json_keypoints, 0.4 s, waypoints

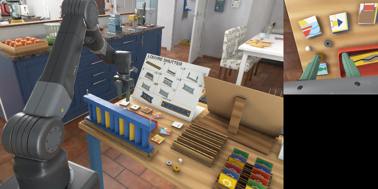R 658 48 886, -1 0 -100, -23 -97 0, 48. Base. Camera -245 -451 1429, 82 35 -45, 41 -91 3
{"arm": {"points": [659.0, 47.7, 1006.4, 665.4, 80.5, 886.4, 649.6, 14.8, 886.6]}, "base": [0.0, 0.0, 0.000]}

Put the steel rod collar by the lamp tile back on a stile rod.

{"arm": {"points": [669.8, 52.0, 950.4, 677.5, 84.5, 830.3, 661.6, 18.8, 830.5]}}
